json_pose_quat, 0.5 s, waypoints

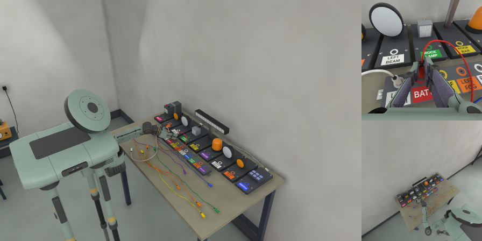R 776 161 60, 82 -14 -56, -18 -98 -1, 12. Base. Camera -169 -1246 1301, 49 68 -55, 81 -59 -1
{"arm": {"position": [0.776, 0.161, 0.060], "rotation": [0.038, 0.878, -0.081, 0.470], "gripper": 0.012}, "base": [0.000, 0.000, 0.000]}

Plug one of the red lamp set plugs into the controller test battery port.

{"arm": {"position": [0.761, 0.164, 0.056], "rotation": [0.038, 0.884, -0.080, 0.460], "gripper": 0.000}}
